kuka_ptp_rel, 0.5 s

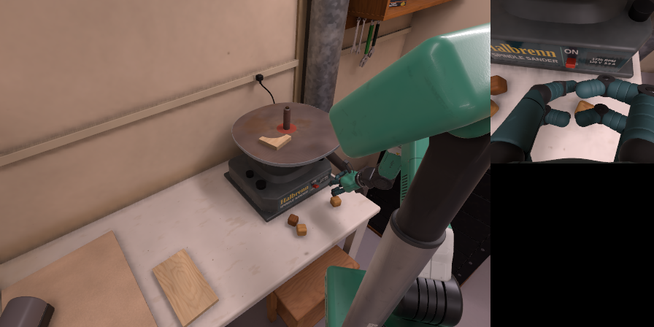R joints 1 46 119 112 40 -71, 591 140 135, 45 59 -67, 80 -60 1, 0, tips 0 0 146, 18 11 108, -18 11 108, -18 -11 108. Torso joints 913. Camera -266 283 956, 74 20 -64, 20 -98 -7

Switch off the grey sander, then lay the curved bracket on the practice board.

PTP_REL {A1 -4.44, A2 3.99, A3 -5.38, A4 3.32, A5 -1.67, A6 1.23}
